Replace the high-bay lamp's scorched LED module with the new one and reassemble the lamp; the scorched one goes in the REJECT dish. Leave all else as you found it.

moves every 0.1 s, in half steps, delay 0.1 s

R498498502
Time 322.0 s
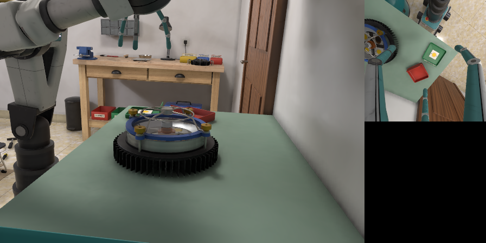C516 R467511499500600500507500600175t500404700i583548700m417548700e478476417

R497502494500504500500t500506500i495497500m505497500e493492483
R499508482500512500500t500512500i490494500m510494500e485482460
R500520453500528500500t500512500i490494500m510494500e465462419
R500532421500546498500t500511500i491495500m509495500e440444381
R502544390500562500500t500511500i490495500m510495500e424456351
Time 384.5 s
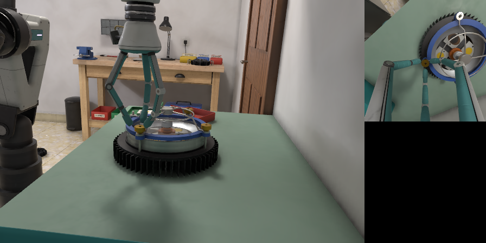C516 R479546402500600500600500502029t500479699i518511699m482510699e404477349

R498498502500650500500
R496498503500650500500
R496502503500650500500e494492501
R498506502500650500500
R498512502498650500500
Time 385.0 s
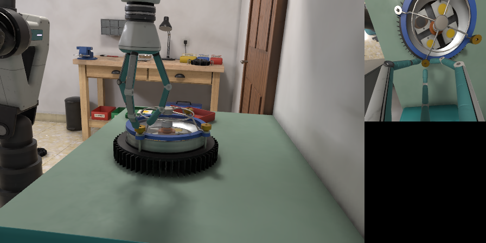C516 R478547402499600500558501419029t500479699i518511699m482510699e404475349

R498514502498642500500t500501500i498499500m502499500e498496500
R498512502500602500500t500503500i496498500m504498500e498496500
Re496498499
Rt500503500i496498500m504498500
Rt500503501i500500501m503498500
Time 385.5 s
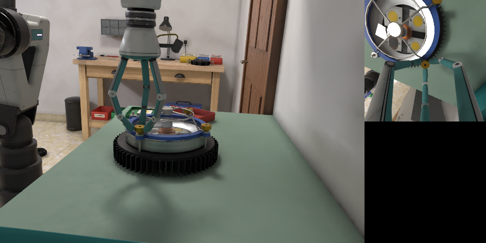C516 R478549402499600500486500401023t500482699i515509699m485509699e403473350

Rt500499501i499500500m501499500
Rt500505498i491495497m508495497
Rt500510496i484491494m514491494
R498498502498492500500t500508497i487493495m512493495
R498496502500452498500t500509497i486492495m514492495
R498496502500404498500
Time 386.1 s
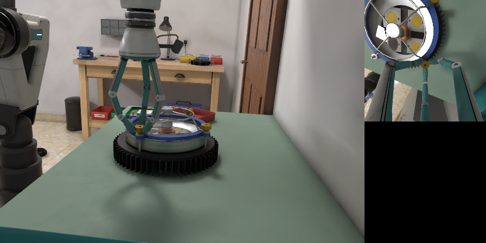C516 R478549402499600500492500400019t500483699i514508699m487507699e404474350

R498496502500366500500t500509497i486491494m515493494e499520492
R498496502500350500500i488491495m516495495
R499496504500346500500e502510498
R498496502500346500500
R496496503500346500500
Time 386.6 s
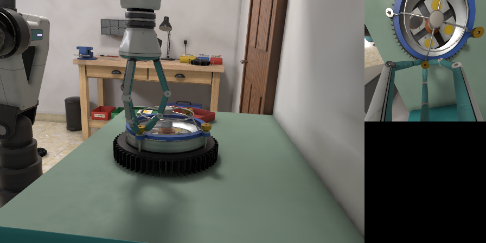C516 R479549402500600500580500441019t500484698i513509699m486507699e404476349

R496496503500344500500e499512496
R496496503500344500500
R496496503500344500500t500508498i488490495
R496496503500346500500e501516496
R498496502500346500500i487489494m518494494
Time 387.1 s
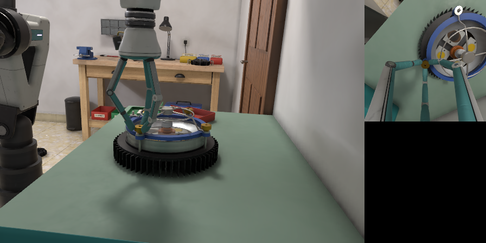C516 R479549402500600500589500546019t500484698i513509699m486507699e404479348

R496496503500346500500t500510497i484488493m520493493e497508496
R496498503500344500500t500512496i482487492m522492492
R496496503500344500500t500513495i481486491m522492491
R496496503500344500500m523492491e499514496
R496496503500344500500t500512496
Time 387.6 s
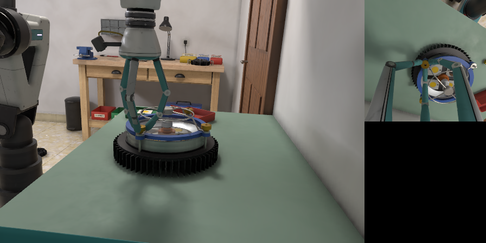C516 R479549402500600500498500600018t500484698i513508699m487507699e405481348

R496496503500344500500
R496496503500346500500e502512498
R496496501500346500500
R496496501500346498500e495506497
R496496501500344498500
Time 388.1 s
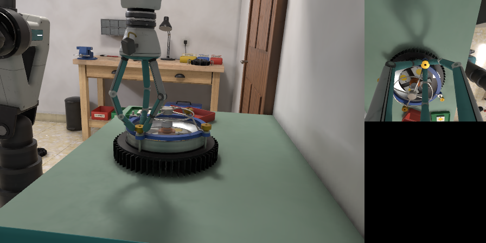C516 R479549402499600500410499543018t500484698i514508699m487507699e405483348

R496496501500344498500
R498496500500352500500e500508498
R498496500500394500500
hold
R498496500500480498500
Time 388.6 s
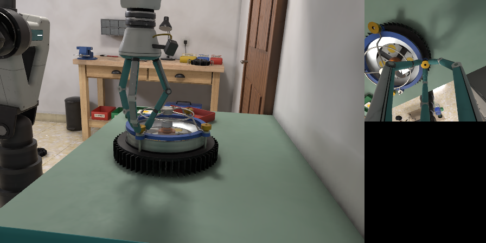C516 R478549402499600500411499455018t500484698i514507699m487507699e405484347

hold
Ri481488491m522494491
hold
Rt500506498i490494496m512497496
Rt500499500i500500501m500499500
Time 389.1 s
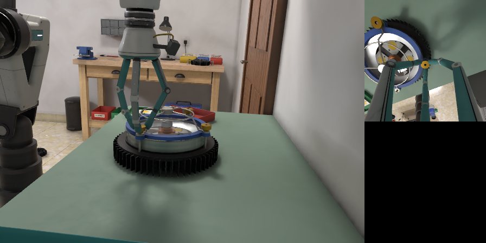C516 R478549402500600500411500454023t500481699i515508699m485507699e405484347

Ri501500500m499500500
Rt500499500i501501500m499501500
Rt500499500i501501500m499501500
hold
R498494502500510500500i501500500
R499488504500528500500
R499484504500562500500
R498482502498600500500
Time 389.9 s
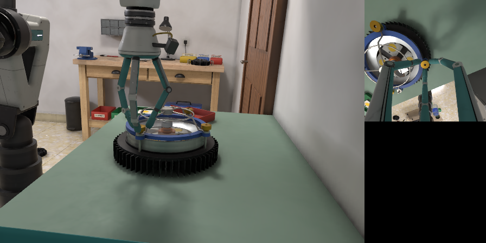C516 R479548402500600500406500467024t500481699i516509699m484508699e405484347

R498484502498628500500i501501500m498502500e500492502
R498488502500642500500i502501500e494486501
R498492502500648500500t500499501
R496496503500650500500i501501500
R498496502500650500500e496492501
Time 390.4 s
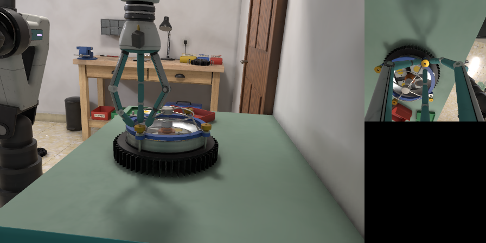C516 R479546402500600500427500568028t500479700i518510699m482510699e405481348

R498498502500650500500
R498496502500650500500
R498496502500650500500e494494499
R498498502500650500500
R498498502500650500500
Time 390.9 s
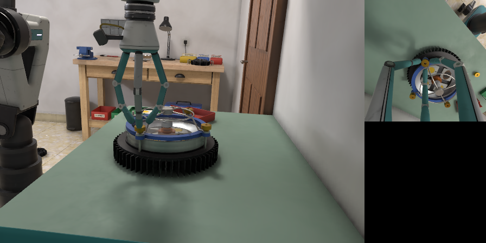C516 R479546402500600500515500599028t500479700i518510699m482510699e405479348

R496496503500650500500e494490501
R496498503500650500500
R498496502500650500500
R499498504500650500500e496492501
R498498502500650500500
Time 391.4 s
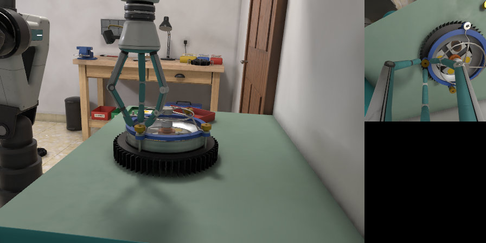C516 R479546402500600500594500534028t500479700i518510699m482510699e404477349

R498498502500650500500e494488501
R496498503500650500500
R498496502500650500500
R498500502500650500500e494490501
R498504502500650500500
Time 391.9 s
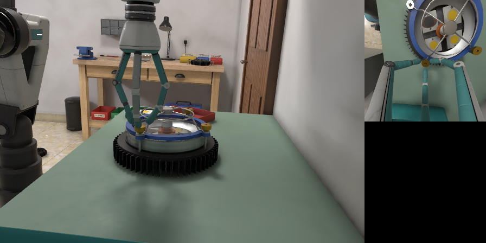C516 R479546402499600500574500433028t500479700i518510699m482510699e404475349

R498510502500650500500
R498514502500648500500e496496501
R498514502500624500500t500505500i496498500m504498500e496496501
R498508502498578500500
Rt500505500i496498500m504498500
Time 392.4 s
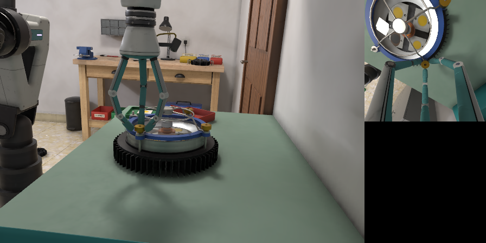C516 R479549402499600500489500401022t500483700i516509700m485509700e403473350

Rt500502499i499499499m501499499
R498498502500502498500t500507498i491495497m509494497
Rt500513495i483491493m516490493
Rt500517494i479489492m521488492
Rm520489492
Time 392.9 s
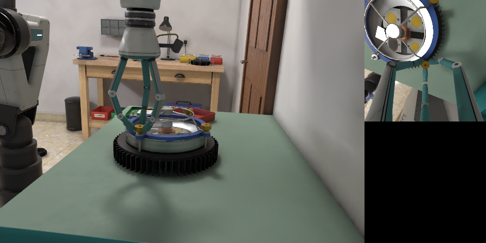C516 R478549402500600500485500401018t500485699i514508699m486508699e403473350

R498496500500474500500
R498496500500426500500t500515495i480488492
R498496500500382500500e501514496
R498496502500356500500
R498496502500348500500
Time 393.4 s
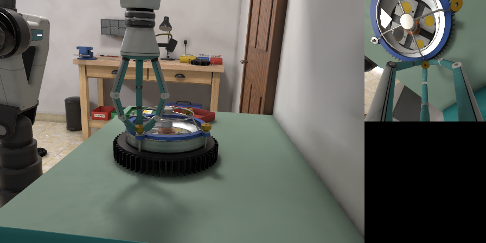C516 R478549402500600500537500407018t500485699i513509699m486507699e403474349

R498496502500346500500i481487492m521491492e501514496
R498496502500344500500
R498496502500344500500
R498496502500344500500t500512496i484489494m518493494e501516496
R498496502500346500500
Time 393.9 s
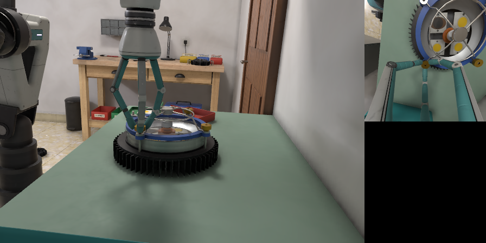C516 R478549402500600500600500492018t500485699i514508699m486507699e404477349

R498496502500346500500m518494494e499512496
R499496504500346500500i484488493
R499496504500344500500e499510496
R497496505500344500500
R497496505500344500500t500514495i481488492m520491492
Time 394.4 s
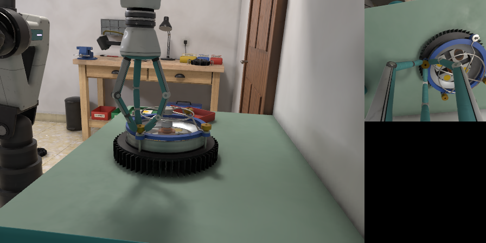C516 R479549402500600500541500591019t500485699i514508699m486508699e405479348

R497496505500344500500t500515495i480488492m521491492e502512498
R496496503500344500500
R496496503500346500500e497510496
R496496503500346500500
R496496503500346500500e497508496
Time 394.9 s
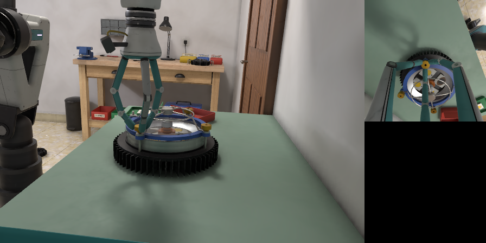C516 R479549402500600500446500584018t500485699i514508699m486508699e405481348

R496496503500344500500
R494496503500344500500
R496496503500344498500e495512495
R496496501500346498500
R496496501500372498500
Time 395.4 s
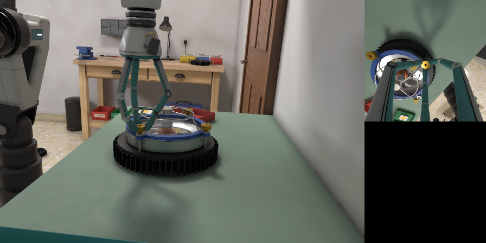C516 R479549402500600500403500478018t500485699i514508699m487508699e405483348

R496496501500418500500
hold
hold
hold
hold
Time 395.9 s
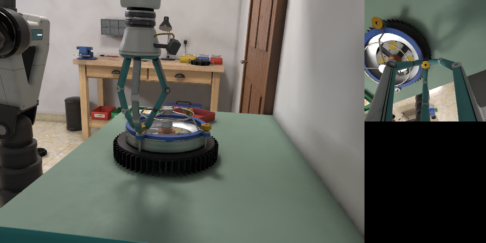C516 R479549402500600500411500454018t500485699i514508699m487508699e405484347

Rt500511496i485490494m516494494
Rt500504499i495497498m505498498
Rt500499500i501500500m499500500
Rt500499500i501501500m499501500
Rt500499500i501501500m499501500
Rt500499500i502501500m499501500
R498498502t500499500i502501500m499501500
Rt500499499i501501500
R498498502498504500500
R498492502498520500500t500499500
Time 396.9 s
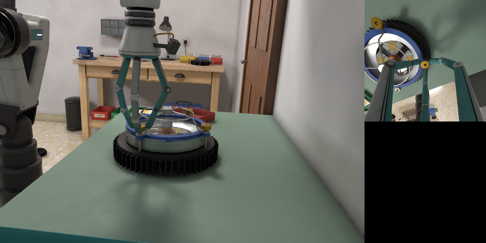C516 R478549402500600500411500454026t500481698i517510699m483509699e405484347

R498486502500542500500m499501500
R498482502500580500500t500499501e496492501
R498482502500614500500i501501500m499501500e494486501
R498486502500638500500t500499500e494488501
R499490504500646500500e494488501
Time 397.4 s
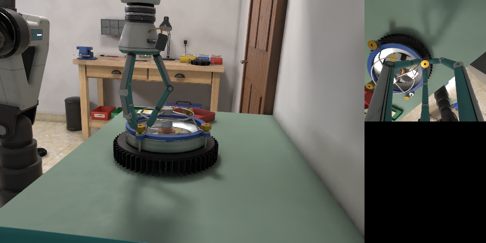C516 R479546402500600500402500522029t500479699i518511699m482510699e405482348

R498494502500650500500e498492502
R498496502498650500500
R498496502498650500500
R496496503498650500500e496492501
R496498503500650500500
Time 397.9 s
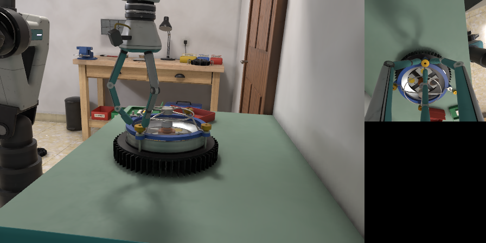C516 R479546402500600500473500596029t500479699i518511699m482510699e405480348

R498496502500650500500e494490501
R498496502500650500500
R498498502500650500500e494490501
R498498502500650500500
R496498503500650500500
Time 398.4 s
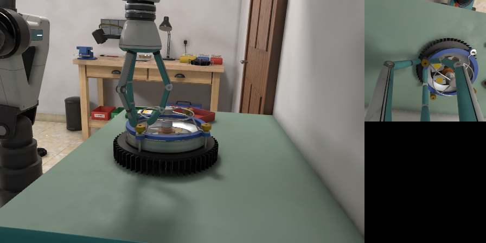C516 R479546402500600500572500570029t500479699i518511699m482510699e404477349

R496496503500650500500e494490501
R498498502500650500500
R498496502500650500500
R498498502500650500500e496490503
R498498502500650500500
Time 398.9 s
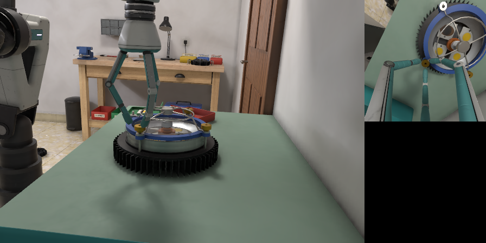C516 R479546402500600500595500470029t500479699i518511699m482510699e404475349

R498498502500648500500
R498500502500648500500e496490503
R498506502500650500500e500506498
R498512502498650500500
R496516503498642500500t500502500i498499500m502499500
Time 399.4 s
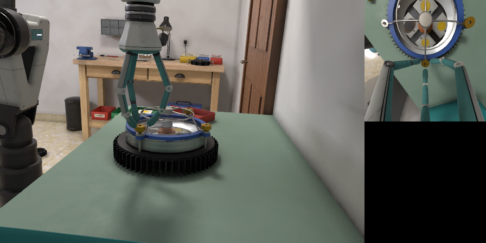C516 R479547402499600500529500404029t500479699i518511699m482510699e403474350

R498512502500602500500t500504500i496498500m504498500
R498504502500556500500t500504500i496498500m504498500
Rt500504500i496497500m504498500
Rt500500501i499499500m501499500
Rt500506498i492495497m508495497
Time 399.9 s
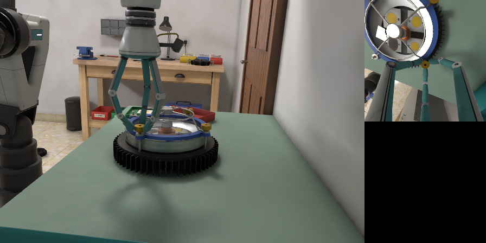C516 R479549402499600500485500401020t500484699i514508699m486509699e404474350

Rt500512495i484491493m516490493
Rt500516494i479488491m520488491
R498498502500492498500i480489492m519488492
R496496503500450498500i481489492
R496496503500404498500e497510496
R498496502500366500500i482488492
R498496502500352500500
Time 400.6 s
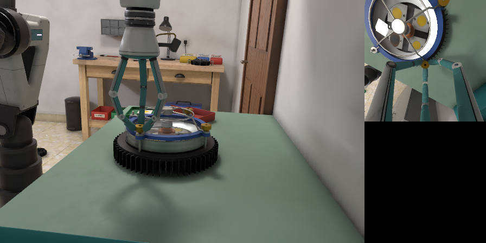C516 R479549402500600500517500401018t500484699i513509699m487508699e404475349

R498496502500346500500e501514496
R496496503500346500500
R496496503500344500500i483487492
R496496503500344500500e501516496
R496496503500344500500
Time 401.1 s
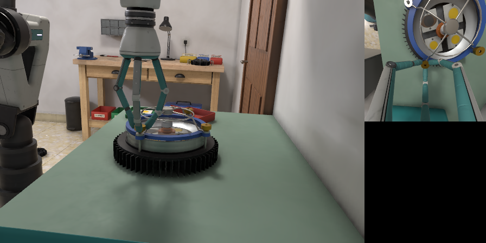C516 R479549402500600500595500470018t500485698i513509699m487508699e404478348

R496496503500346500500e497508496
R496496503500346500500
R496496503500344500500
R496496503500344500500e502512498
R496496503500344500500
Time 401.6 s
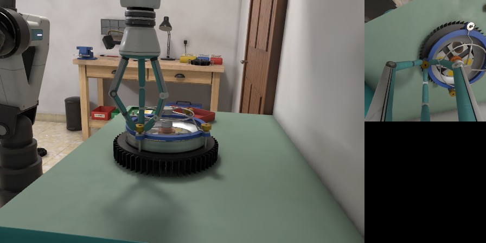C516 R479549402500600500569500573018t500485698i513509699m487508699e405480348

R496496503500346500500i483486493
R498496502500346500500e499512496
R498496502500346500500
R498496502500344498500
R498496502500344498500e497510496
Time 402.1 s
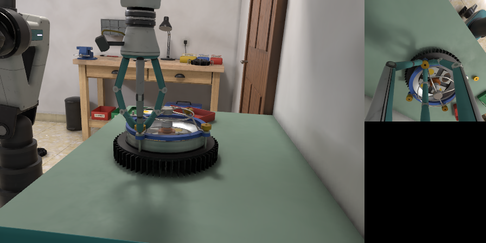C516 R479549402499600500455500590018t500484699i513508699m487508699e405482348

R498494500500344498500
R498494502500344500500
R498494502500346500500e502512498
R498494502500346500500
R498494502500354498500e495506497
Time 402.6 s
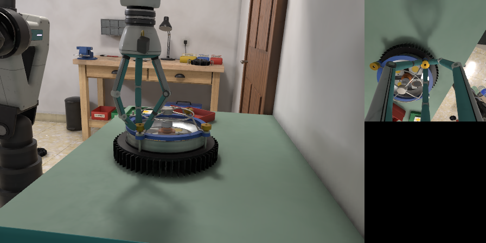C516 R479548402499600500401499510018t500484699i514508699m488508699e406484347

R496496501500394498500
R498496502500442500500
hold
hold
Ri482487492m517487493
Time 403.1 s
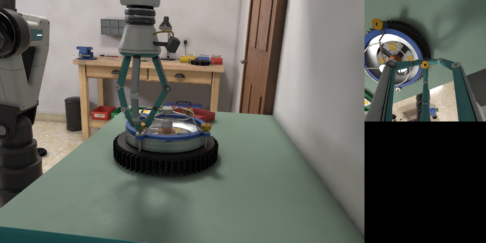C516 R479548402499600500411500454018t500484699i514508699m488508699e406484347

hold
R498492502
R498482502
R498472502
R496468503
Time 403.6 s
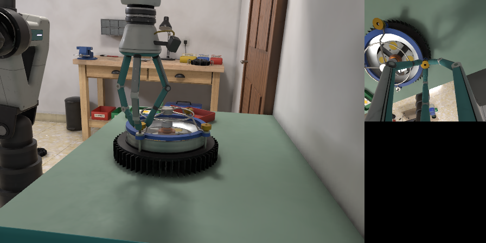C516 R479546402499600500411499455018t500484699i514508699m487508699e406484348

R500464500500518498500
R505458493500552498500
R519464480500588500500e501486504
R534482463500616500500e503490504
R547504447500632502500e507492505
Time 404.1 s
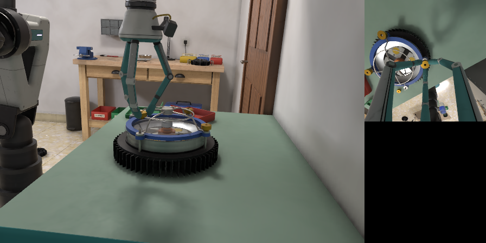C516 R480540400500600500401500484018t500484699i514508699m487508699e406481348

R555516435498638500500
R558522430498640500500
R558526430498640500500
R557530435498640498500e518502507
R552534440498640498500
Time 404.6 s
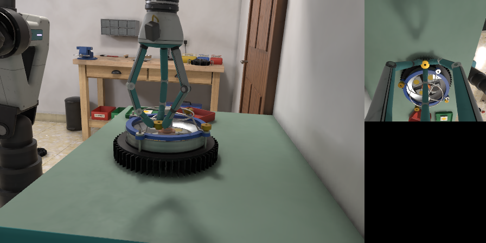C516 R492544386499600500433499574018t500484699i514508699m487508699e409481350

R546540449498640498500
R537550457500642498500m517486492e519512505
R528562466500642498500e513514502
R520572476500642500500e513516502
R512576488498636500500e508518501
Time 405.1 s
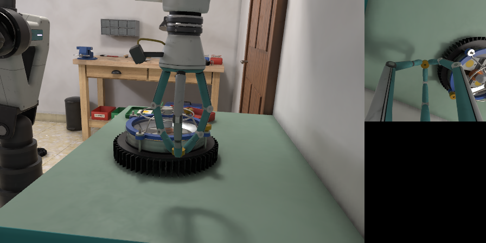C516 R501555376499600500528500596018t500484699i513507699m487507699e413483351

R505576495498628500500e510520500
R500568500498602500500e508522499
R498552500500564498500e504518497
R498534502
hold
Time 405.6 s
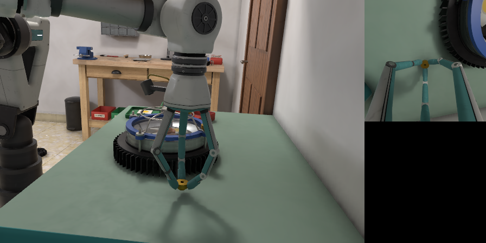C516 R502569375499600500586501552018t500484699i513507699m487507699e414486350

hold
R496498503
hold
hold
hold
hold
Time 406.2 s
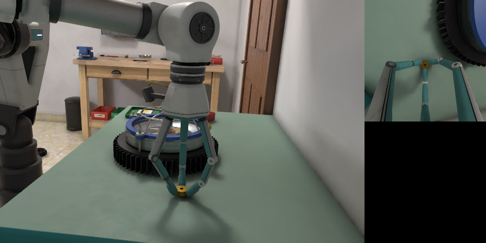C516 R502571375500600500586500550021t500483699i515508700m486508700e414486350

Rt500508498i491493497m509493497
Rt500501500i500500501m500500501
Rt500499500i501500500m499500500
Rt500499500i501501500m499501500
Rt500498499i501501499m499501499
Rt500498499i502501499m498501499
Rt500495500i504502500m495502500
Rt500497501
R498488502500502500500t500498501i503502501m497502501
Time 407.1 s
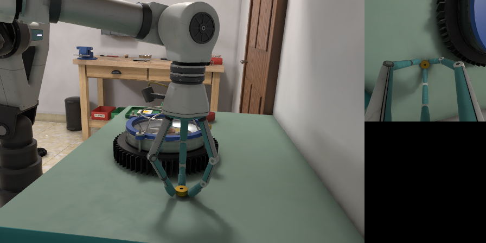C516 R502571375500600500586500550031t500477699i519511699m481511699e414486350

R498472502500508500500
R498446502500528500500i501501500
R498422502500562500500
R501404508500594500500e502464510
R503400518500616500500e507456515
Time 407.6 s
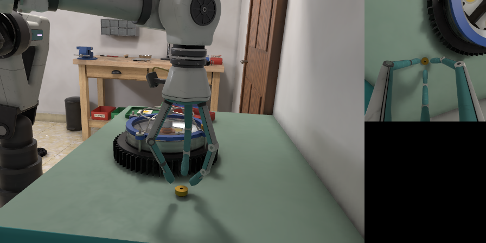C516 R503558375500600500599500516033t500477699i520512700m480511700e413483351

R510404533500626500500i499499500e516448523
R513416550500632500500
R521432569500632500500
R526448587500632502500e547454544
R530460600500632502500e554452553
